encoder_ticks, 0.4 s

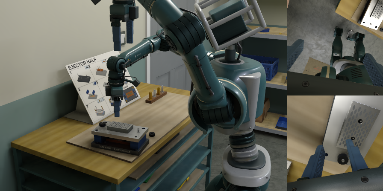R joints 111 16 -111 87 -69 76 41, 479 -35 144, 2 1 -100, -41 91 0, 39. L joints -15 147 54 79 145 -115 38, 347 231 496, 0 0 -100, 0 -100 0, 110. Torso joints 411. Base. Camera -13 1266 713, 26 -91 -34, -96 -27 0
3316,2229,789,3041,1262,2918,2515,39,1873,3719,2665,2943,3694,737,2484,110,411,0,0,2048

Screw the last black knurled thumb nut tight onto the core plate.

3303,2302,829,3162,1217,2937,2166,42,1873,3719,2665,2944,3694,737,2483,110,411,0,0,2048
